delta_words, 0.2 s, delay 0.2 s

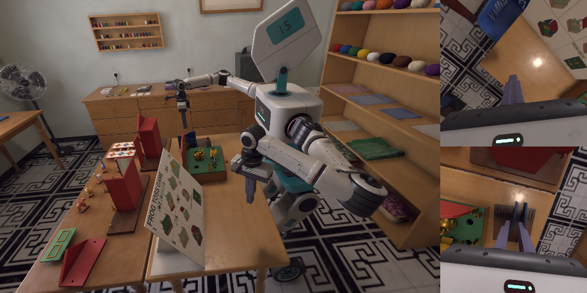R -250 583 1197, 0 100 0, -18 0 98, 22. L 83 565 537, 0 100 0, -85 0 53, 0. Base. Camera 759, -2 53 85, 100 5 0

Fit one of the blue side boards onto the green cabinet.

R down 34 away 5 ccw 1 L right 0 B500500500
